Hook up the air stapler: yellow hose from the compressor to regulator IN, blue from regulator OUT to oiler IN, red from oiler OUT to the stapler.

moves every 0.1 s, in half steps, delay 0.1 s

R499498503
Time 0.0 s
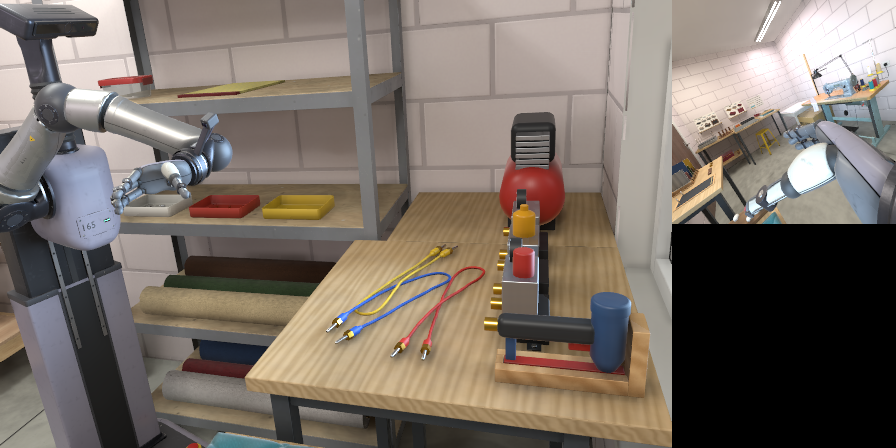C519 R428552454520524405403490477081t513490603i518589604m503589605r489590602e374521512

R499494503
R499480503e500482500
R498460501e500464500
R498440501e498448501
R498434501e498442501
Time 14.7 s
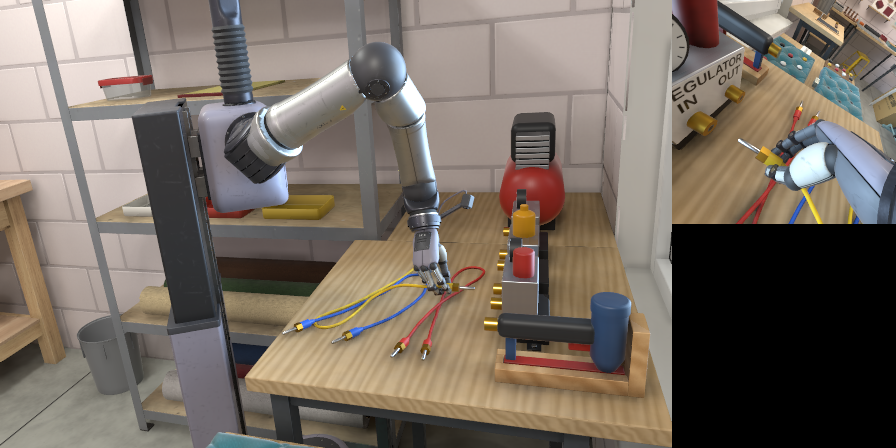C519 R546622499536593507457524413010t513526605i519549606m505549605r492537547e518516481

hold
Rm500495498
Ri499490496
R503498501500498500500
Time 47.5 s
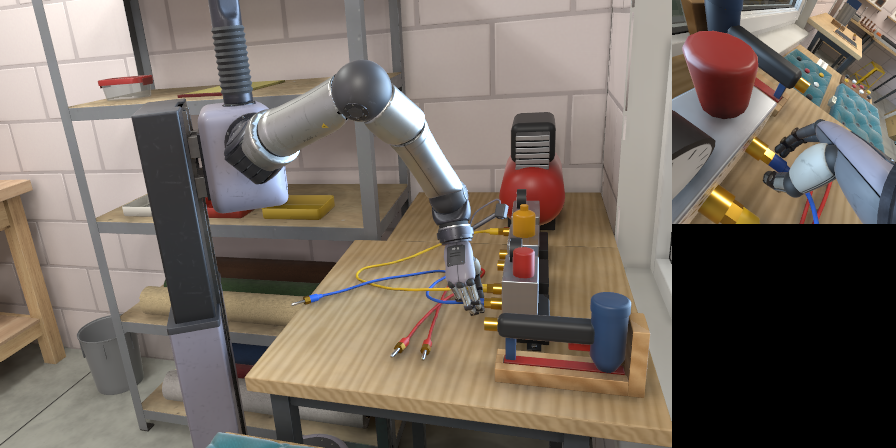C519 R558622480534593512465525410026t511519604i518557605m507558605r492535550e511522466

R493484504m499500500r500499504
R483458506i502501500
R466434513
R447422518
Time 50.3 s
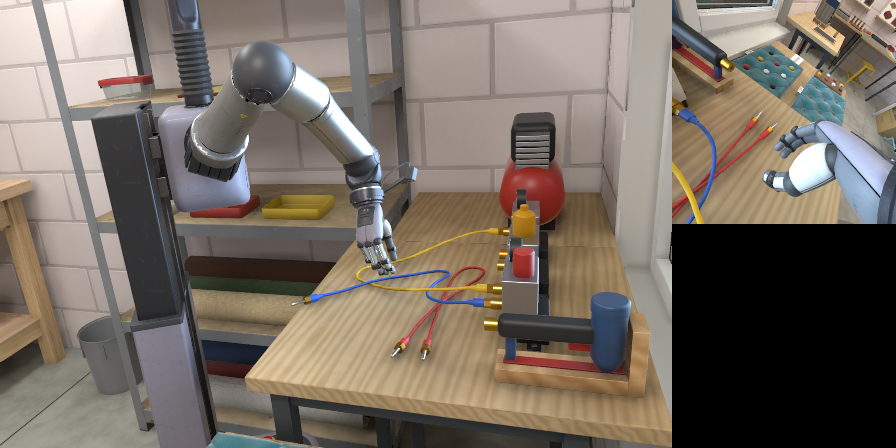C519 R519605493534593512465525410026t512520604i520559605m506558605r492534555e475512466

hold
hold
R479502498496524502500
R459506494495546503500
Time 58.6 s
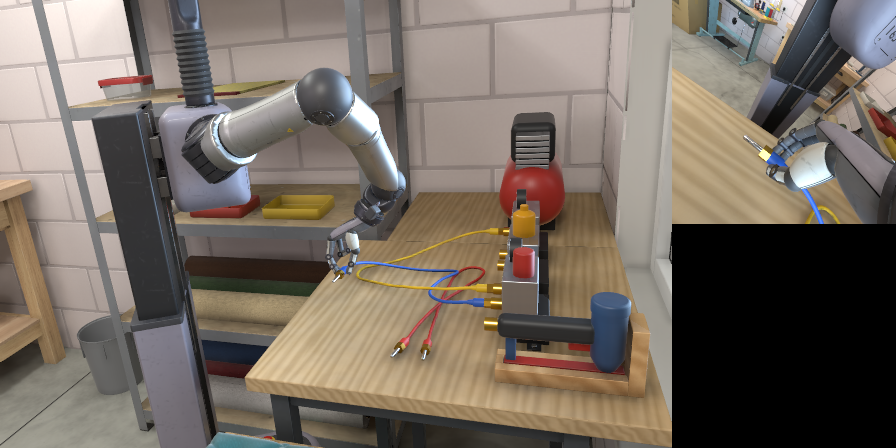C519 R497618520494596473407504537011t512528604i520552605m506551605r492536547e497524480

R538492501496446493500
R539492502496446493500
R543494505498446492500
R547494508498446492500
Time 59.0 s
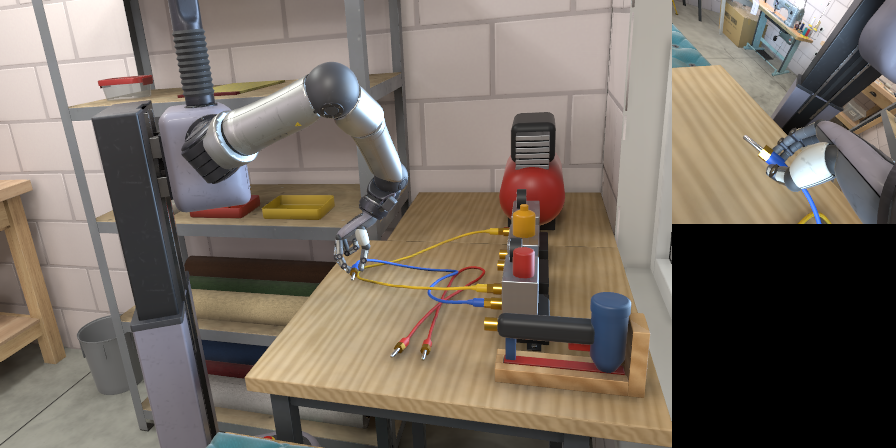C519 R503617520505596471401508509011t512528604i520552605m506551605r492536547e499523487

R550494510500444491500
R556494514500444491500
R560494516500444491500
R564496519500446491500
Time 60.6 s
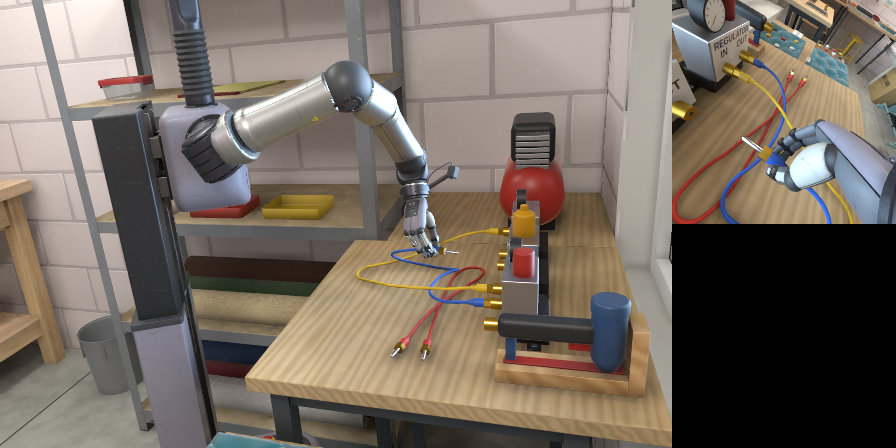C519 R549617536541590512457531415011t512528604i520551605m506551605r492536547e506525507

R588526527510466493500t503518494i499491497m499490495
R575528511
R562524498
R540514495i498492497
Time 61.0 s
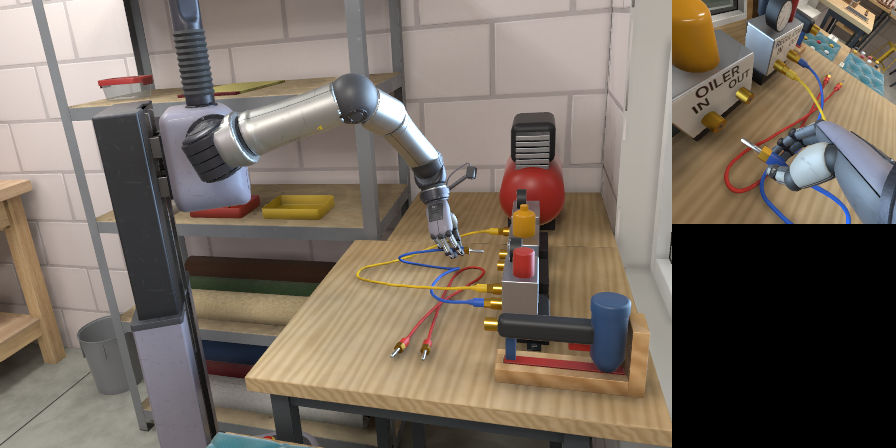C519 R562621539541589521470535411011t512528604i520551605m505551604r492536547e508531509

R522506495t502515495i498493498m500492497r500501499
Rt502512496i499495498m500493497
hold
hold
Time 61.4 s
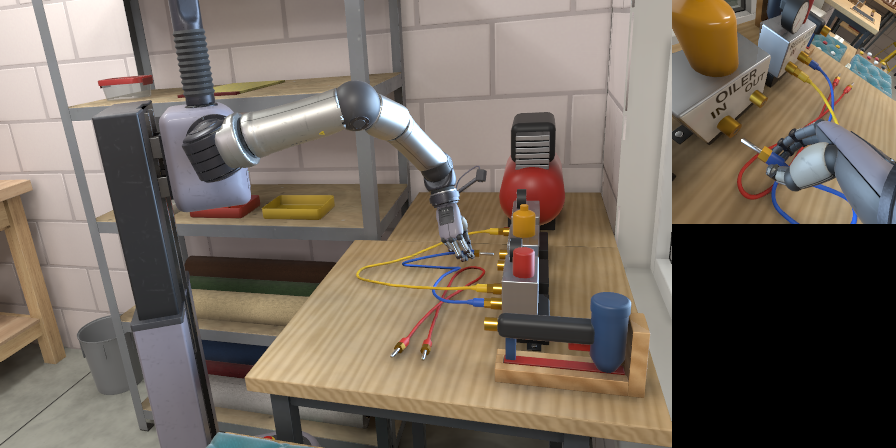C519 R565622539541589522471535411011t512527604i520551605m506551605r492537547e509533509

hold
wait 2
R496496500
hold
hold
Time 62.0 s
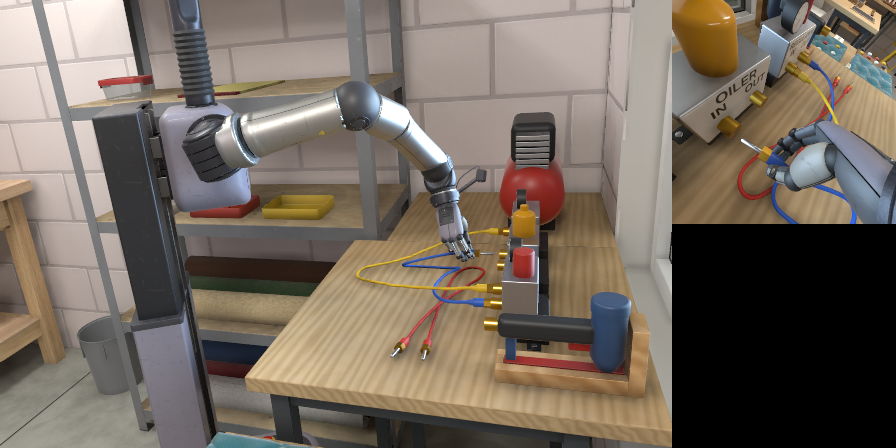C519 R565622538541588522471536411011t512527604i520551605m506551605r492537547e509533509

R496498502
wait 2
R501500502501506497500
R505502502500510496500
R511502499500510496500
R516500496
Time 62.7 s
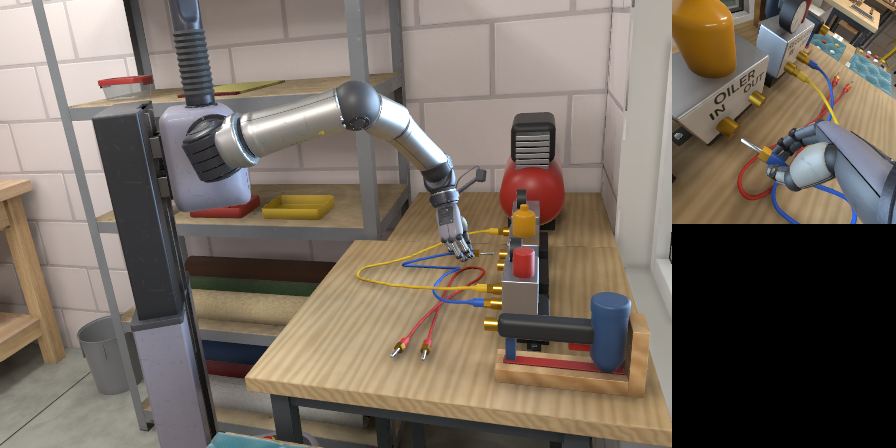C519 R565622538542588521469536412011t512527604i520551605m506551605r492537547e509533509

R518498495
R518498495
R514498497
hold
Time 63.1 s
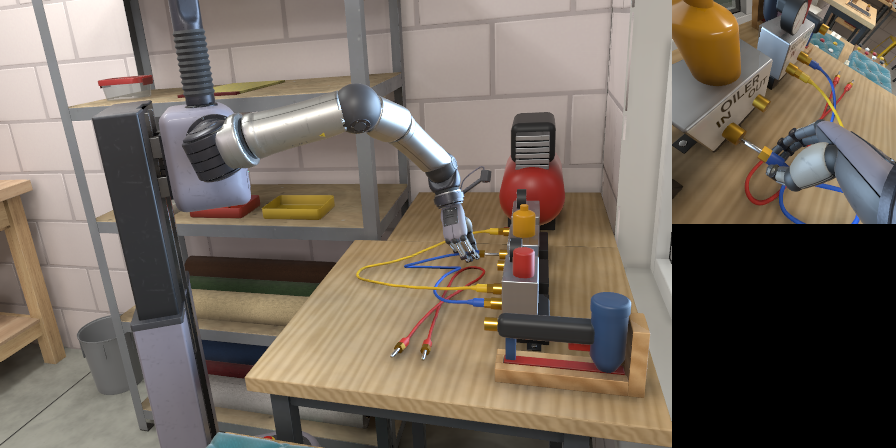C519 R568622537544588520467536413011t512527604i520551605m506551605r492537547e509535510

hold
Rt503512496
hold
hold
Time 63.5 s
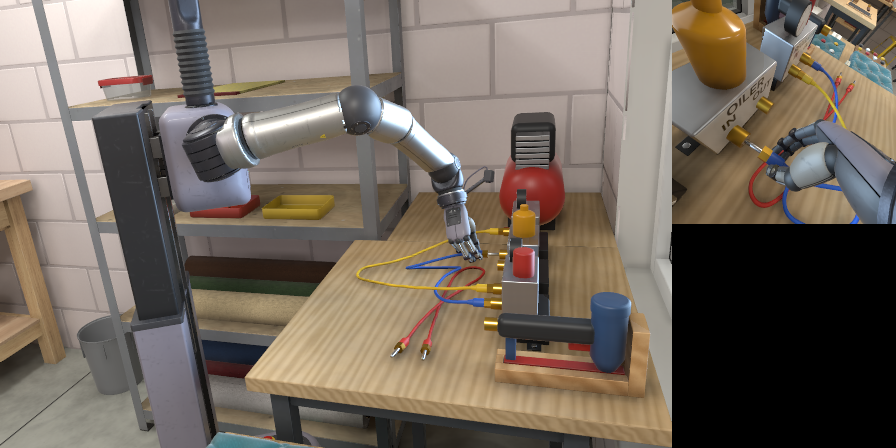C519 R569622537544588520467536413011t512527604i520551605m506551605r492537547e509535511

R508498498t504519493i498491497m499490495
R518498495t504522491i498490496m499489494
R527498491t504523491i498489497m499488495
R531498491
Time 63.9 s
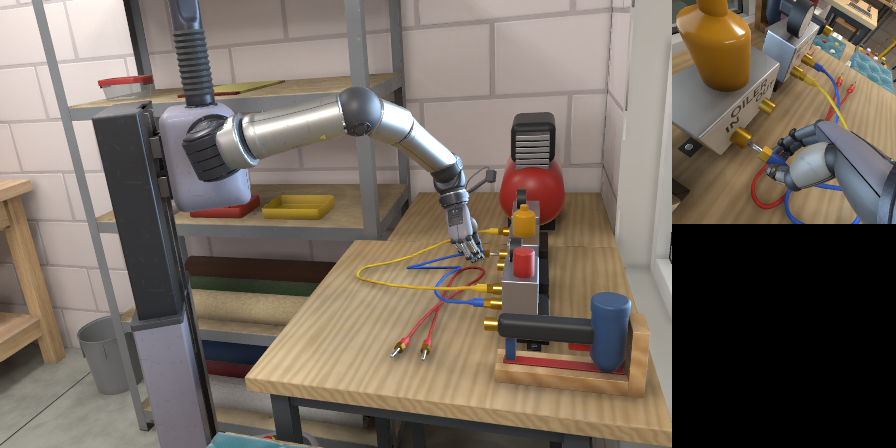C519 R571622537544588520467536413010t512528604i520551605m506551604r492537547e510536511

R535496489t506526489i498488496m499487494
R537498490t506529486i498486494m499485492
R541498488t507531484i498484493m498484491
R545498488i498485493
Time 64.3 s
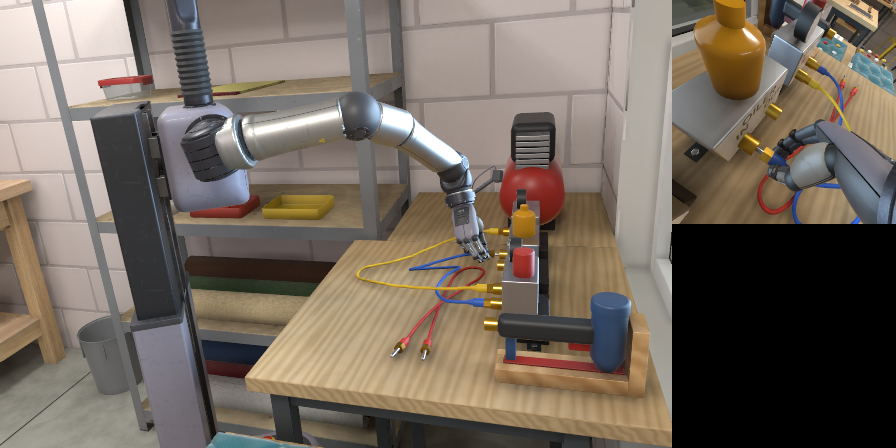C519 R574622535543588520467536413010t511528604i520550605m509550604r492537547e510539512

R538500492
R529498494t506532483m495486493
R517498498
R505500502
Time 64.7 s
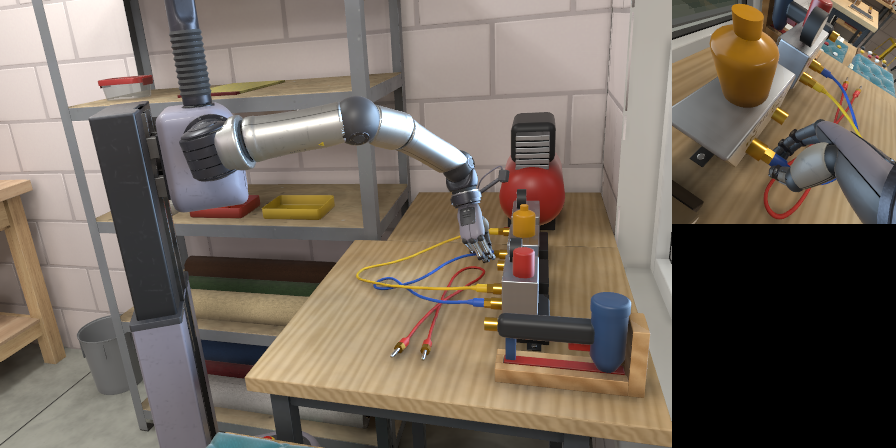C519 R576622535543588520466536413009t508529603i518550604m504551605r492537547e510541513

R496500505
R488502506499500498500
R488500506
hold
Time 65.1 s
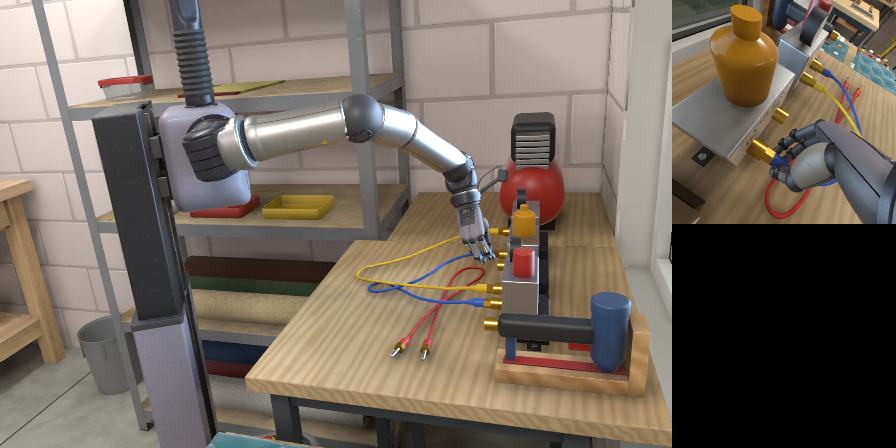C519 R576622535544588519467536413009t509529603i519551605m501550605r492537547e510539512

Rt506527487i498485495m503486493
Rt504523490i499487495m504488494
Rt504526488i498486494m503487493
Rt504529486i498484494m501485492
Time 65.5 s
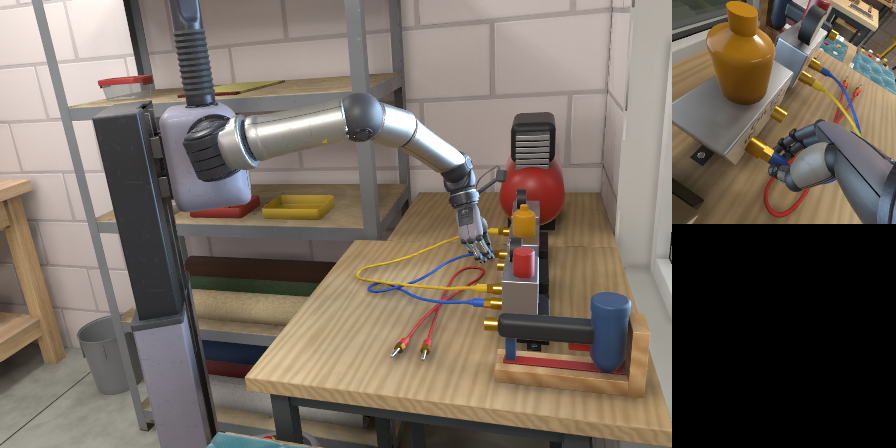C519 R575622535544588519467536413010t511529604i520551605m505551605r492537547e510538512

Rt504530484i497483493
hold
Rt501516494i498492497m498492496
Rt499500500i499500500m498500500
Rt499499500i499502500m499501500
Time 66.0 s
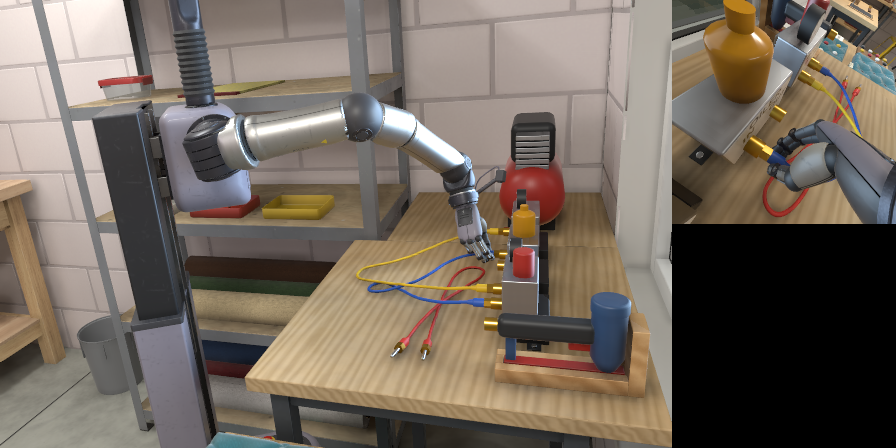C519 R575622535544588519467536413010t512529604i521551605m508551605r492537547e510539512

Rt500498500i500503500m500502500
Rt500497500i500503500m500503500
Rt500493500i500506500m500506500r500499502
Rt501494500i500504500m499505499r500498505
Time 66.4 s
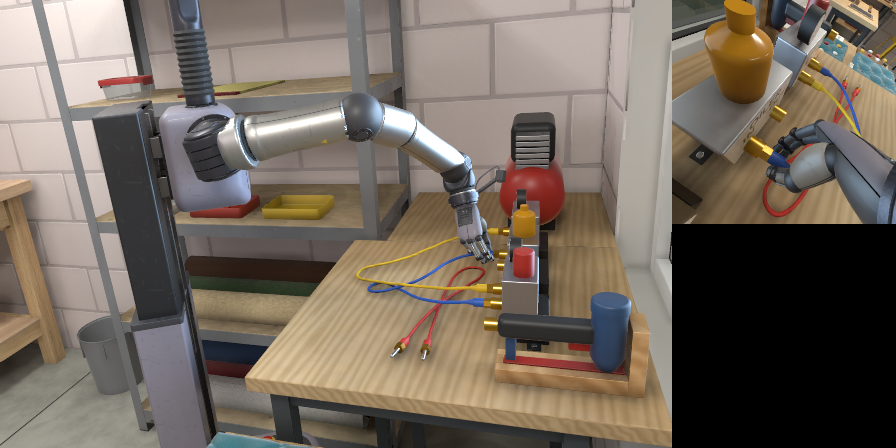C519 R575622535544588519467536413016t511526604i520555605m507554605r492537547e510538512

Ri500502500r500498505
Rm499501500r500498505
Rr500499504
R492484502
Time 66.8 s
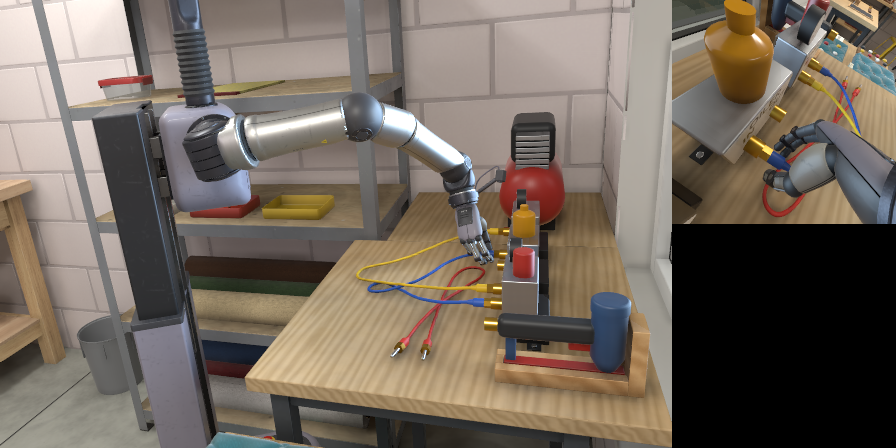C519 R575622535544588519467536413026t512520604i520558605m506559605r492534553e510538512

R484460504r500500502
R469440489498510501500t500500501
R453436461496526505500
R440448427492544506500
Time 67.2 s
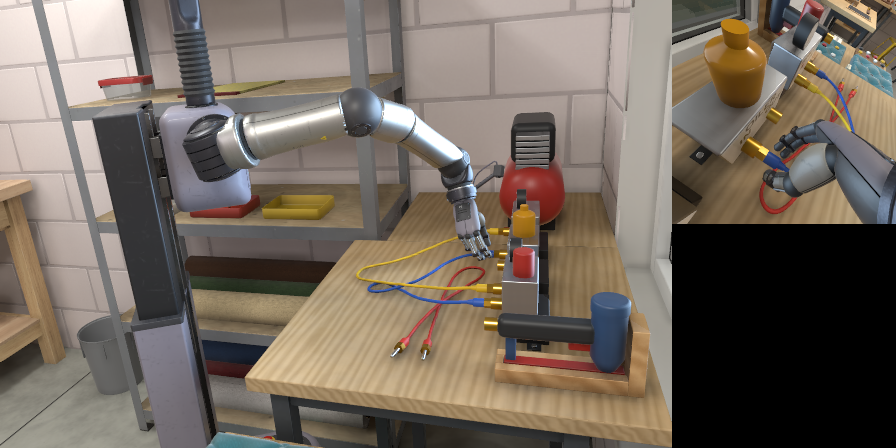C519 R573617535544588518465536413026t512520604i520558605m505559605r492534555e509533509

R434466397489558510500
R432480380489568513500
R429490375489574514500
R427492376490576516500
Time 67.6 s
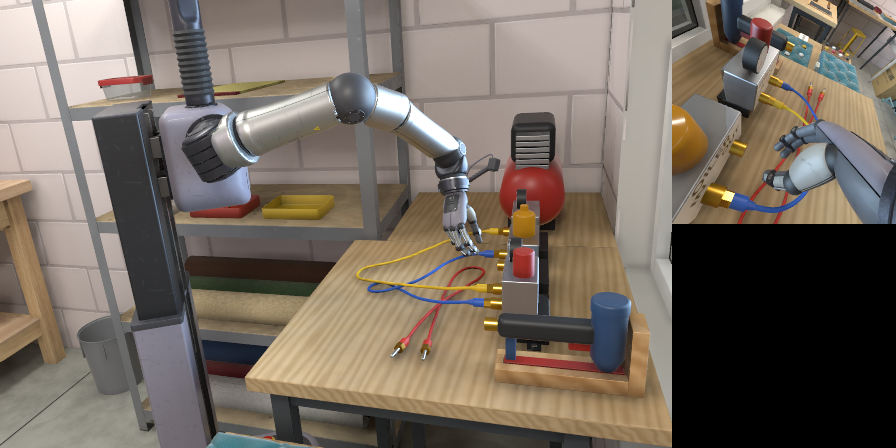C519 R563612519543590501440529426026t512520605i520558605m505559605r492534555e506528500

R425494379492576515500
R425492384493576517500
R426492390496576518500
R427492393497576520500
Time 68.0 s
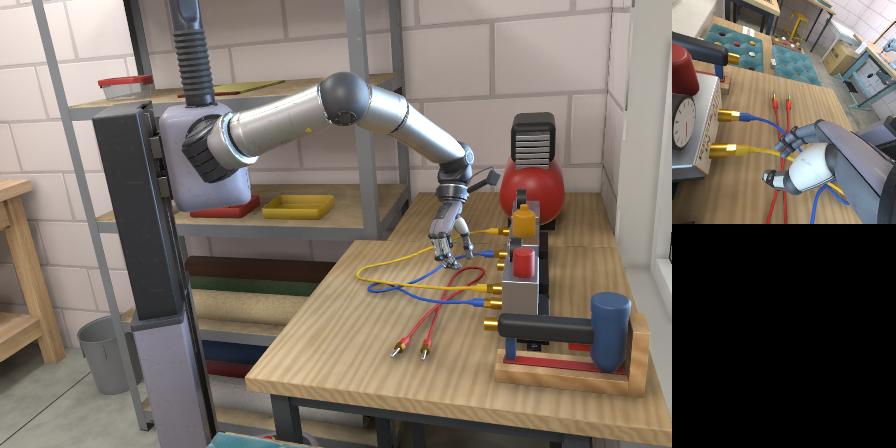C519 R552611500532593483413521455026t512520605i520558605m505559605r492534555e503527489

R428492400498576519500
R430494403500576518500
R433498409502576517500
R443512419504568516500
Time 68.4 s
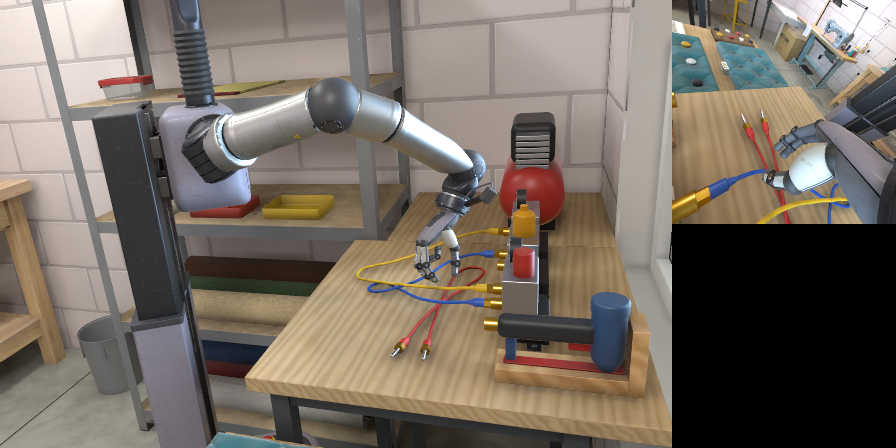C519 R542610486516595474402513487026t512520605i520558605m505559605r492534555e499529481

R457536439503558514500
R472546458503542510500
R485538479
hold
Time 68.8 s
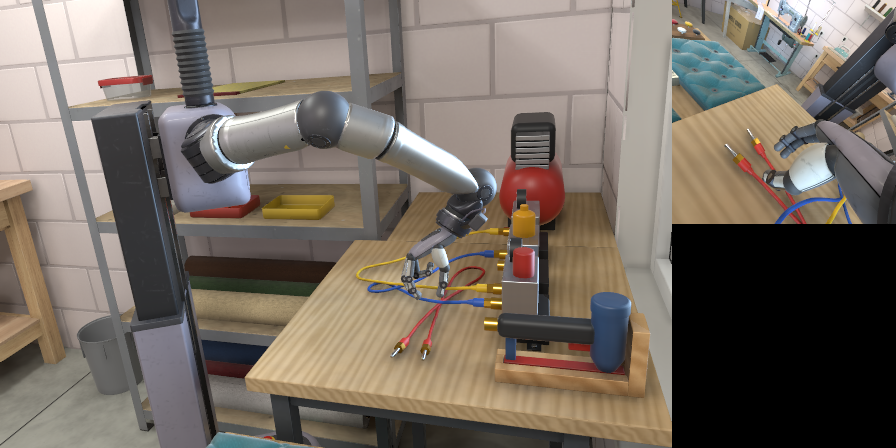C519 R534614475499596473402505520026t512520605i520558605m505559605r492534555e496533475

hold
hold
hold
hold
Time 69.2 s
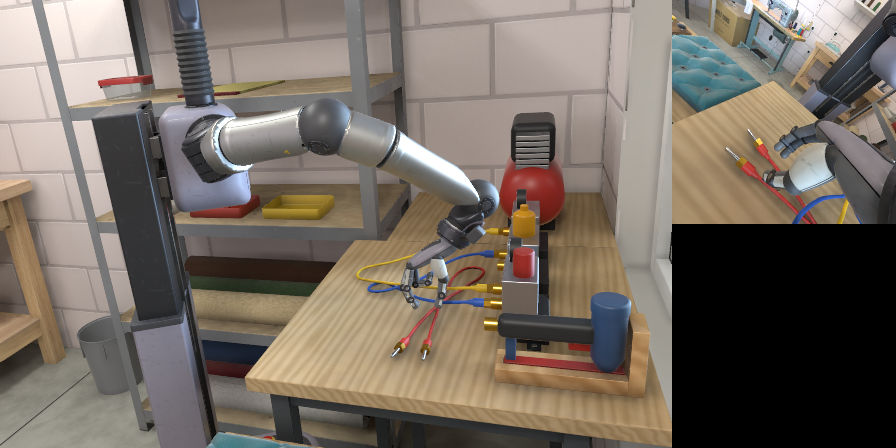C519 R533617474497596473403504525026t512520605i520558605m505559605r492534555e496535474

R497522495498502501500
R496544488498504501500
R495564482498506501500
R495568482498508501500
R494562485
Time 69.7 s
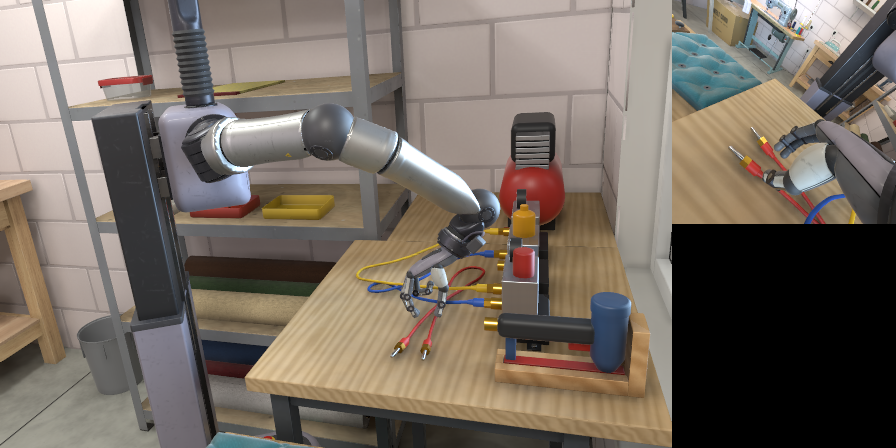C519 R533622472496596473404504527026t512520605i520558605m505559605r492534555e498538475

R495554489498504501500
R496546493
R495538496
R496526497
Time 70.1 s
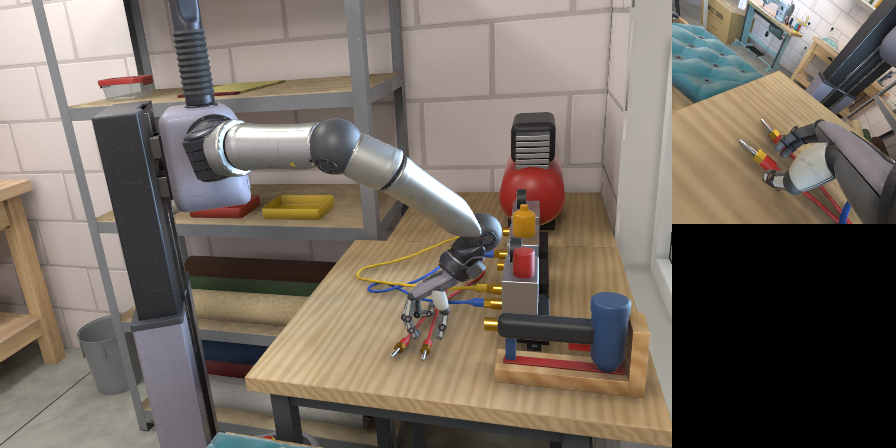C519 R532632470495596472404503529026t512520605i520558605m505559605r492534555e500546477

R497514499
hold
hold
hold
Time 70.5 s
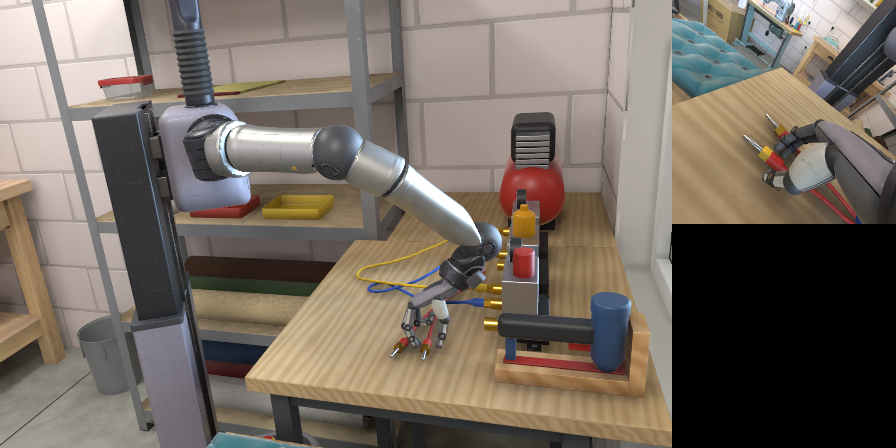C519 R532634470495596472404503529025t512520605i520558605m506558605r492534555e500547477

hold
hold
Rt500506500i500496500m500496501
R499500498
Rt500506499i500496500m500496500
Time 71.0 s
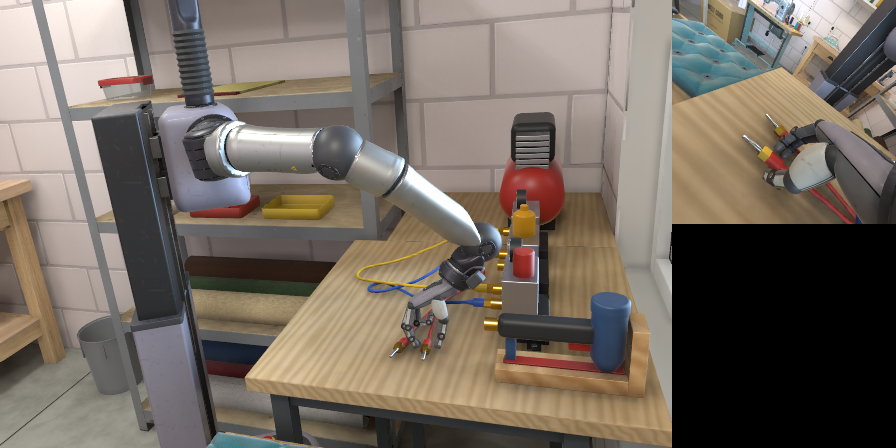C519 R532634470495596472404503529021t512523605i520556605m506557605r492534555e500547477

Rt500506500i500496500m500495500
Ri500496500m500495500
Rt500499500m500498500
Rt501507497m499498499r500500499
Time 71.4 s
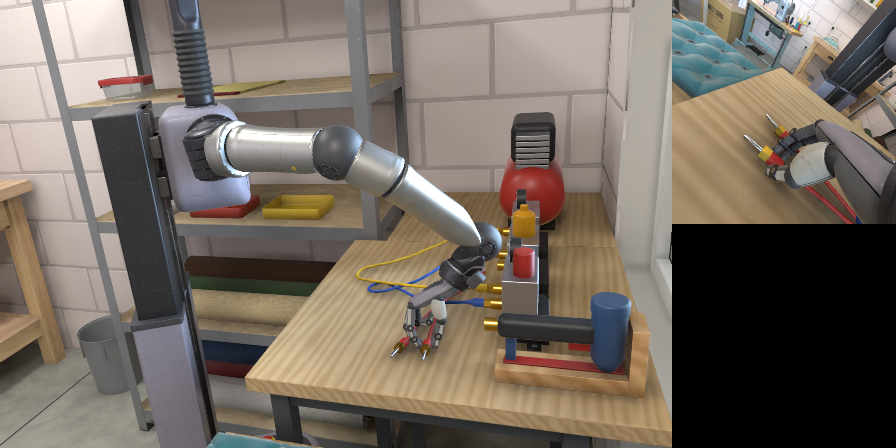C519 R532634470495596472404503529013t512527605i520552605m506553605r492534555e500547477

R499498498t502515494i499495498m499495497r500500498
R500486500t503521492i498492497m499492497r500500497
R498472501t502518493m499492497
R498454501t501512496i499493498m500494498r500500498
